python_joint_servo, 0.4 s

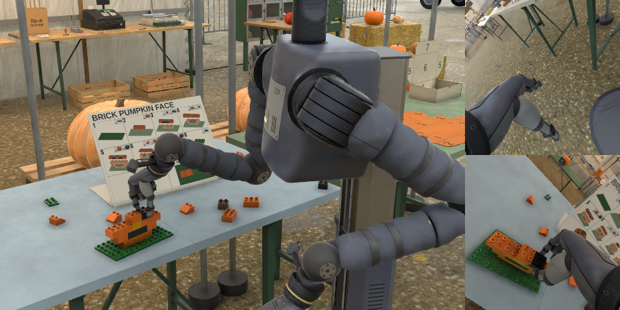R joints -1 20 -18 126 -17 -107 68, 408 -271 883, 0 2 -100, 60 -80 -2, 19, tips 15 21 124, 15 66 126, 7 45 63, -10 43 56, -22 41 51. L joints -60 6 6 136 6 -43 6, 186 249 795, -6 -2 -100, -100 -6 6, 96, tips 15 12 123, 21 -106 124, 4 -106 125, -13 -107 122, -28 -104 102. Torso joints 768. Base. Camera 416 1112 1523, -17 -93 -34, -98 18 0
right.servo_j([-0.023, 0.351, -0.313, 2.204, -0.289, -1.866, 1.186])
right.gripper.move(0.019)
right.move_thumb(0.015, 0.021, 0.124)
right.move_index(0.015, 0.066, 0.126)
right.move_middle(0.007, 0.045, 0.063)
right.move_ring(-0.010, 0.043, 0.056)
right.move_little(-0.022, 0.041, 0.051)
left.servo_j([-1.048, 0.102, 0.098, 2.379, 0.101, -0.753, 0.097])
left.gripper.move(0.096)
left.move_thumb(0.015, 0.012, 0.123)
left.move_index(0.021, -0.106, 0.124)
left.move_middle(0.004, -0.106, 0.125)
left.move_ring(-0.013, -0.107, 0.122)
left.move_little(-0.028, -0.104, 0.102)
torso.move(0.768)
base.move(0.000, 0.000, 0.000)

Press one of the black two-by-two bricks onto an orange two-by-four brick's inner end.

right.servo_j([-0.051, 0.444, -0.185, 2.314, -0.157, -1.900, 1.114])
right.gripper.move(0.035)
right.move_thumb(0.015, 0.012, 0.124)
right.move_index(0.015, 0.080, 0.126)
right.move_middle(0.007, 0.044, 0.069)
right.move_ring(-0.010, 0.040, 0.060)
right.move_little(-0.021, 0.039, 0.055)
left.servo_j([-1.049, 0.099, 0.096, 2.378, 0.096, -0.750, 0.096])
